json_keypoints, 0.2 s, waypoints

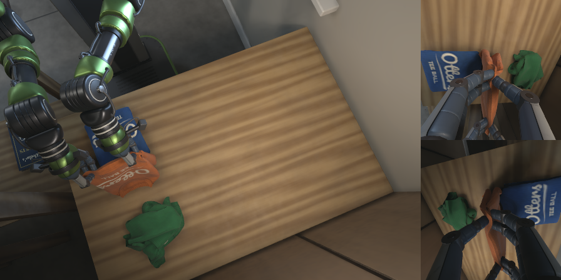R 623 -172 214, 18 0 -98, -98 12 -18, 1, tips 0 -11 145, 12 6 146, -12 6 146. L 624 -44 215, 17 0 -98, 98 -2 17, 0, tips 0 10 144, 12 -2 146, -12 -4 146. Base. Camera 823 110 973, -18 8 -98, 43 90 0
{"right": {"points": [601.5, -172.2, 332.5, 633.2, -173.2, 216.3, 613.1, -170.6, 212.7], "thumb": [0.0, -11.4, 144.7], "index": [11.5, 6.2, 146.0], "middle": [-11.5, 6.4, 145.7]}, "left": {"points": [602.6, -44.4, 332.7, 633.4, -44.2, 216.3, 613.8, -43.8, 212.8], "thumb": [0.0, 9.5, 144.2], "index": [11.5, -2.3, 145.7], "middle": [-11.5, -4.3, 146.1]}, "base": [0.0, 0.0, 0.000]}

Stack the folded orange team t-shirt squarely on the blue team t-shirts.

{"right": {"points": [573.8, -172.0, 324.3, 607.7, -173.3, 208.8, 588.3, -170.8, 204.8], "thumb": [0.0, 10.7, 133.1], "index": [11.5, -10.5, 137.5], "middle": [-11.5, -10.5, 137.6]}, "left": {"points": [574.3, -44.4, 324.8, 608.1, -44.3, 209.3, 588.5, -43.9, 205.3], "thumb": [0.0, -11.8, 132.4], "index": [11.5, 14.0, 136.9], "middle": [-11.5, 12.9, 136.7]}, "base": [0.0, 0.1, 0.000]}
